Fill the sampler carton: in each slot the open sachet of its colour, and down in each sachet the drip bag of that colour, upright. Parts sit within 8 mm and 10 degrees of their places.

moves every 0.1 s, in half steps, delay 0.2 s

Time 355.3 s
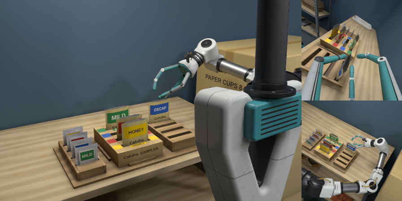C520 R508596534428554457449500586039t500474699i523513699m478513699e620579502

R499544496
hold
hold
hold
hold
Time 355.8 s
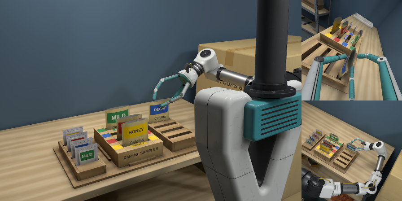C520 R508605534428554457449500586039t500474699i523513699m478513699e621584500

Rt500501500i498499500m502499500
Rt500507500i494496500m507496500
Rt500511500i491495500m510494500
Rt500510500i491495500m504498500
Rt500502500i496498499m504498499
Rt500505498i494495497m508494497
R500494498t500508496i491492495m512491494
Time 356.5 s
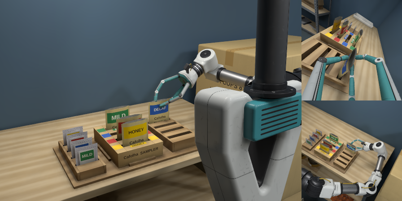C520 R508606534428554457449500586022t500482699i515509699m485509700e621584500

R500478498t500509496i493493497m508493496
R500454498t500512496i494493498m505493498
R497420496t500512497i497494499m502494500
R497392496i498493499m502493499
R497370496m502492499e486448516
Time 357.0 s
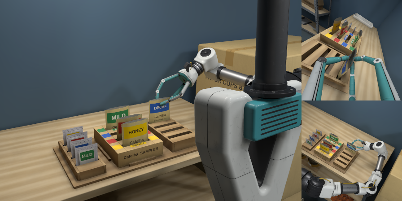C520 R508603534428554457449500586011t500483698i508506697m493506696e621583501

R497362494e480440519
R486362484
R471372468500500498500
R444398443503498494500t500510497i499492498m501492498
R423430422505496489500
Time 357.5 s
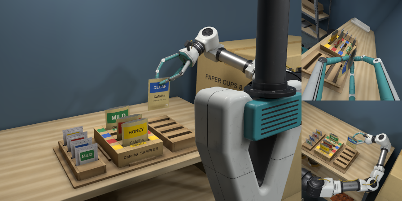C520 R508580533428554457449500586010t500484698i508506697m493505697e618573504

R406460406506496487500
R398480401504496487500t500510497i500493499m500492499
R397490397504496487500
R395496397504496487500e431480511
R397506397506496487500
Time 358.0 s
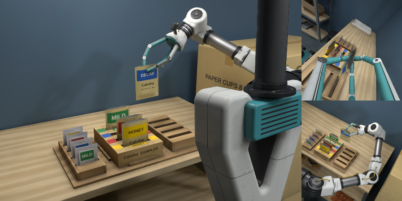C520 R494567520432560458448501585010t500484698i508505697m493505697e608566507

R404524402506496487500
R425558422
R446588445
R472598470502500498500
R488586484
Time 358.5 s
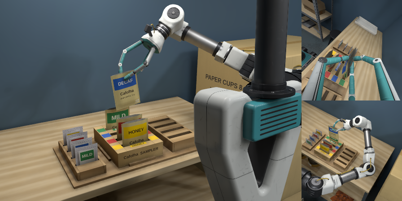C520 R475570501439567458446503584010t500484698i509505697m493504697e594563509

R497556492500500500500
hold
hold
hold
hold
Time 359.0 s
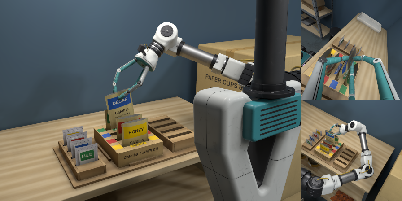C520 R471585497440568458445503584010t500484698i509505697m493504697e594571508

R499512496502502500500
R497526494504504501500
R495532493
R493528491
R495526493500502502500
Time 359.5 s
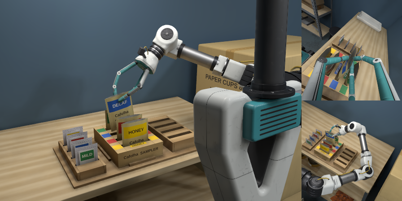C520 R471588497439568459446502584010t500484698i509505697m493504697e595572508

R499528496498500502500
R508536503495500509500
R515542508492500513500
R522550511488500518500
R524552511489500520500
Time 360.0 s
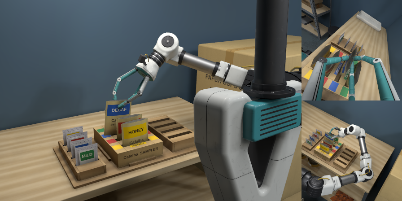C520 R471594497437566459447502585010t500484698i509504697m493504698e597576507

R519550507490500517500
R513542506494500513500
R506526501495500509500
hold
R497506496t500511496m499493499
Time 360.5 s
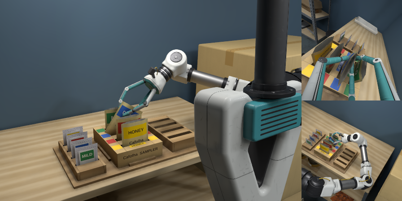C520 R474603499430555455447501585010t500484698i510504697m493504698e605587503

R497502496
hold
hold
Rt500505498i499497499m500496499
Rt500500501i500500501m501500500
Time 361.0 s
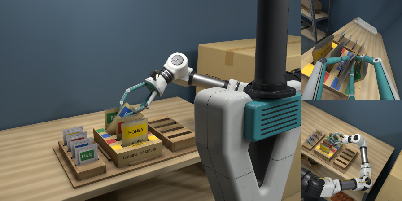C520 R475604499429554454447501585010t500484698i510504697m492505698e606589502

Rt500499500i501500500m499500500
Rt500499500i502501500m498501500
Rt500499499m497501500
Rt500498500i503501500m497501500
Rt500491501i509506501m487506501
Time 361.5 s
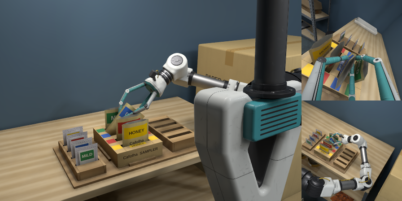C520 R474604499429554454447502585015t500481698i511505698m491506698e606589502

Rt500491501i509507501m487506501
Rt500494501i507506501m491505501
Rt500500501
R506498501499502504500t500502500i502501501e516502496
R517500508494502513500
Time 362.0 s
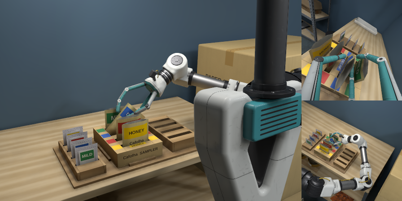C520 R474604499429554454447502585039t500472699i521512699m478513699e606589502

R530502512489504522500
R539504517486502528500
R541504519484504528500
R539504519484504528500
R530504514487504524500
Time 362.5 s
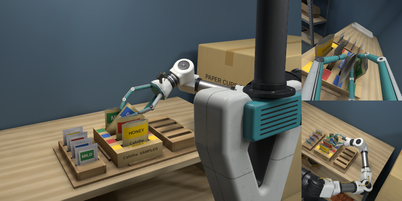C520 R479604501423543453448500585039t500474699i523513700m478513699e612593500

R519502509
hold
hold
hold
hold
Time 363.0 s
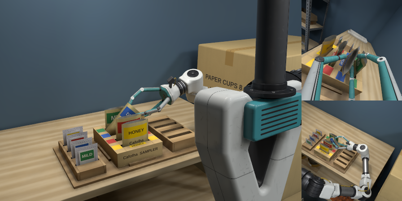C520 R483604504418530452449500586039t500474699i523513700m478513699e618600494

hold
hold
hold
R499498496
hold
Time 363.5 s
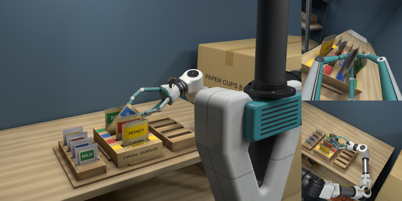C520 R483604504418530452449500586039t500474699i523513700m478513699e618600494

hold
Rt500503501i496498500m502499501
Rt500509501i491495500m507496501
Rt500512500i490494500m510494500
Rt500504499i496498499m504497499
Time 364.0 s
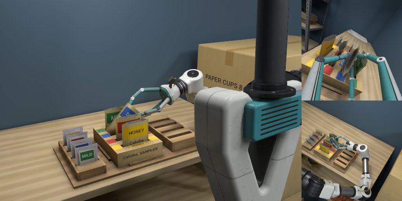C520 R483604504418530452449500586035t500476700i520512700m479513700e618600494

Rt500507497i492495497m508495497
Rt500511496i488492495m511492496
R497494496501498496500t500512496i489491496m510492496
R498480498510494486500t500513496i494491497
R496464499517492474500t500511497i493493497m507494497
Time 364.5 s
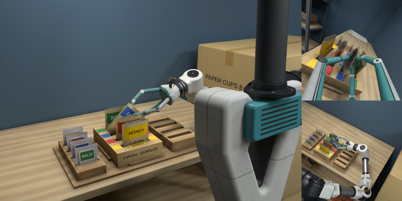C520 R483604504418530452449500586013t500484699i508508697m491508698e618600494

R492452497523492464500
R489452491527496458500m505494498
R482456488526498456500
R478460485526500456500
R474464483525500458500
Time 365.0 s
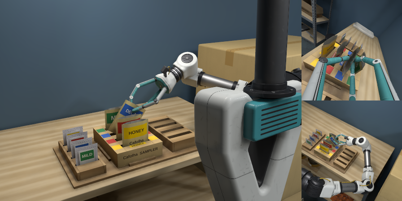C520 R482599504428551453446500584008t500485699i505507697m494507697e613590501

R473468481523500463500
R478476485520500469500
R484484488515500478500
R491490493510500486500
hold
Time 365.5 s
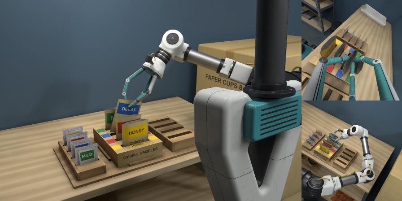C520 R479595502444574463446501584008t500485699i505507697m494507697e601573507

hold
Rt500510497i496493498
hold
hold
R497502494497500496500
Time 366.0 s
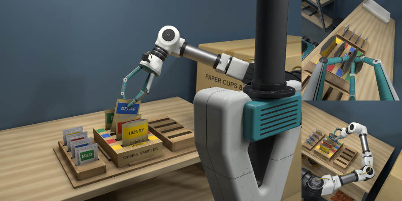C520 R478594502447578465446501584008t500485699i505507697m494507697e598570508

R493510493497498490500
R486520490498498484500
R478526487505498481500e458480504
R474532483511500478500
R473534481513500478500
R475534483511500480500
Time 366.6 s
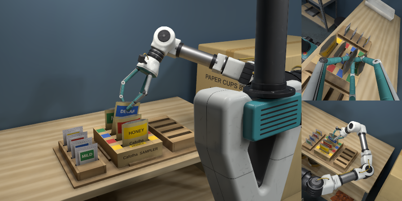C520 R477597501453580464445505583008t500485699i505506697m494507697e593569508

R482532486510500483500
R488522489
R493512493
hold
R497500496502500500500
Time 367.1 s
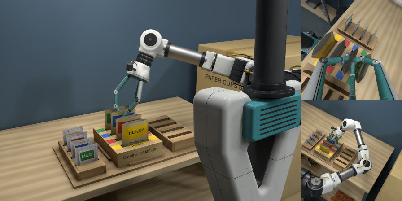C520 R474605498464588470446506584008t500485699i505507697m494507697e585565509

hold
hold
Rt500506498i497496498m503496498
R500498498t500501500i499499500m501499500
Rt500499500i501500500m499500500
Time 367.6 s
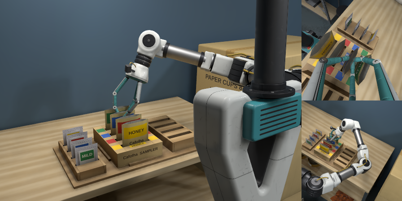C520 R473605498464589471446506584010t500484699i506507697m494507697e584565509

Rt500499500i501501500m498501500
Rt500499500i502501500m498501500
Rt500498500i503501500m497501500
Rt500493500i511504501m491504501
Rt500489500i514505502m487505502
Rt500493500m489504502
Rt500499500i506502501
R497492496
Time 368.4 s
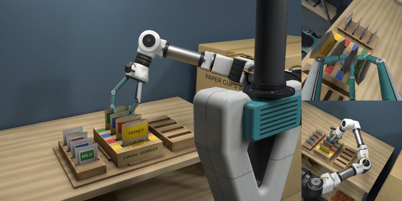C520 R473606498464589471446506584035t500473699i519512699m482512698e584565509

R493472493m498500500
R484448486i501500500
R469422478
R451416466498502502500
R427440452495502511500
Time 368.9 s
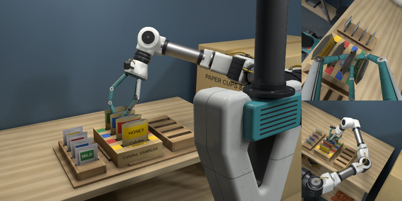C520 R472601498464589471446506584039t500474699i522513699m477513699e583564509

R409476440495504519500
R396508434491504525500
R391520430492506527500
R391522430492506527500
R400522435493506525500
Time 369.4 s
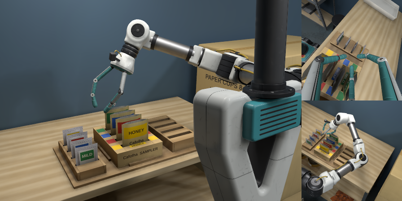C520 R456593488456584469447504585040t500474699i523513699m477513699e573561507

R420518446493504519500
R442514461496502515500
hold
R486502488
hold
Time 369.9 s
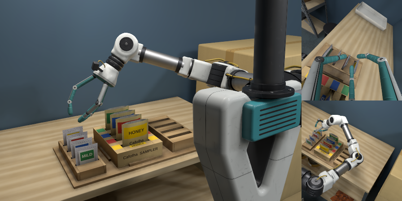C520 R438597477444575466449500586040t500474699i523513699m477513699e564569504

hold
hold
R500522498t500503500i497498500m503498500
R500544498t500504500i496497500
R500572498t500504500m503498500
R498584498i496498499m504498499
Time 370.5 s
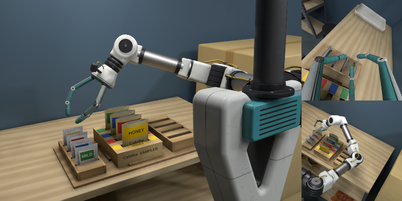C520 R437597477443575466449500586038t500475699i522513699m478513699e563571504

R498584498t500507498i491495497m509495497
R500574498t500501500i499500500m500500501
R500548498500500500500t500498501i503502502
Ri505503502
R499508496
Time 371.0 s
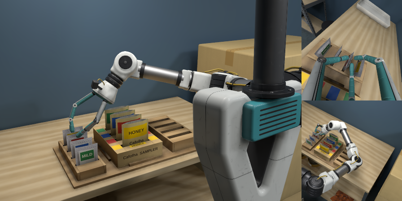C520 R437613477443575466449500586020t500482698i513508698m485508698e565579503

hold
hold
hold
Rt500506500i495497500m505497500
Rt500511500i491494500m510494500
Rt500502499i497498499m504498499
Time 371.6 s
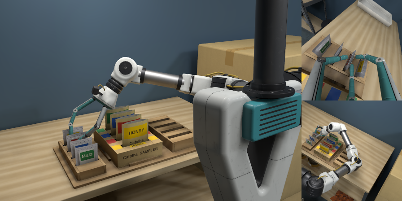C520 R437616477443575466449500586030t500479700i518511700m481511700e565581503

Rt500501500i499499500m501499500
Rt500501500i499500500m501499500
Rt500504499i496498499m504498499
Rt500501500i498499500m502499500
Rt500501500i498499500m502499500
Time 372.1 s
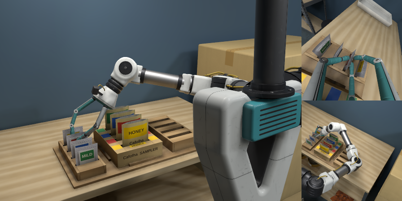C520 R437616477443575466449500586015t500486699i512507699m488507700e565581503

R499486496i499499500m501499500
R500468498t500502499m502499499
R500438498i499499499m502499499
R500408498
R500382498t500501500e487434510
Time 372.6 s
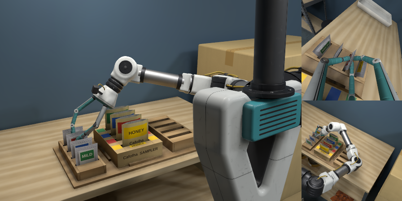C520 R437615477443575466449500586009t500488699i509506699m491505699e565580503

R502362498
R514356502
R534358510502500498500
R563378520505498491500
R593406530508498483500
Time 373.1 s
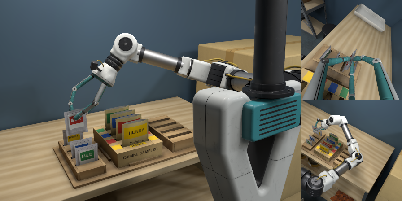C520 R437593477443575466449500586007t500489699i509505698m492505699e563568504

R614440537513498478500
R629468543515498474500
R631484543515498476500
R627494541513498476500
R610498535509498479500
